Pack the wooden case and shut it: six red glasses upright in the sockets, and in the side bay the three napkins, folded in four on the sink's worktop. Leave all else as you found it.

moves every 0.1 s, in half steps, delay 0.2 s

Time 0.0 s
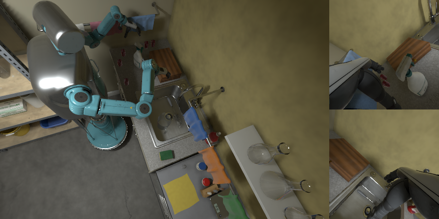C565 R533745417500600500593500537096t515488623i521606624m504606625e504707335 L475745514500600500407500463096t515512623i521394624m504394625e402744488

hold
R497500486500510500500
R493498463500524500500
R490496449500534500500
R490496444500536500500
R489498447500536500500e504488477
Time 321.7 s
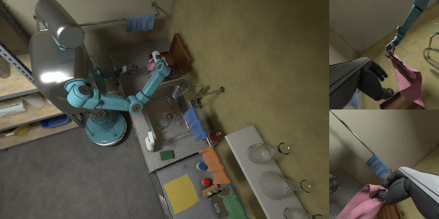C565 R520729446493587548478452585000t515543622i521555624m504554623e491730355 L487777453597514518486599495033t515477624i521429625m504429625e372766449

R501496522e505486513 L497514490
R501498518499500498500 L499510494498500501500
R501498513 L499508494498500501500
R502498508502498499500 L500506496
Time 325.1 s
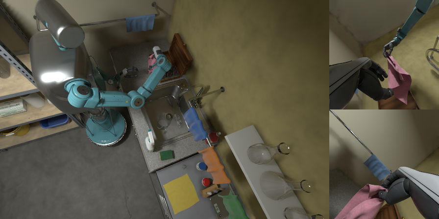C565 R520728454494587549476451584000t515543622i521555624m504554623e493725360 L487781449598516515488597478033t515477624i521429625m504429625e377766457

Le528492551
L500500500498500501500e532492549
Le535490542
L505498497486498499500
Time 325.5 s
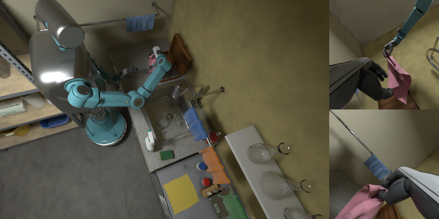C565 R520728454494587548476451584000t515543622i521555624m504554623e492725360 L487781449598516515488597478033t515477624i521429625m504429625e382765468

L510498497472496495500
L513496495466496492500
L513494495466496492500e517504477
L514494497464496493500
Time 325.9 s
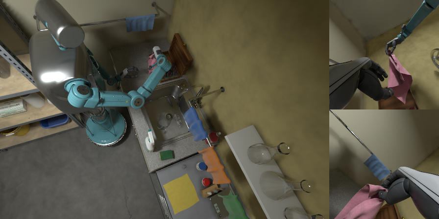C565 R520728454494587548476451584000t515543622i521555624m504554623e492725360 L489781448598516515490593465033t515477624i521429625m504429625e387764471

L512496498464496493500
L511496496467496493500
L513496495467496493500i500501500m500501500
L517494497464496493500
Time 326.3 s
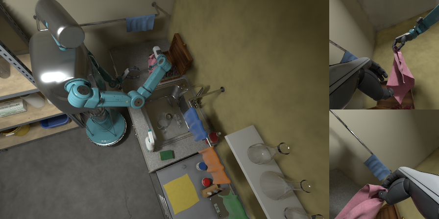C565 R521728454493587548476451584000t515543622i521555624m504554623e493725360 L491780447598514514497582442033t515477624i521429625m504429625e391765465

L520494498464496493500
L526494497467498493500
L530492497467498493500
L530492500467498493500
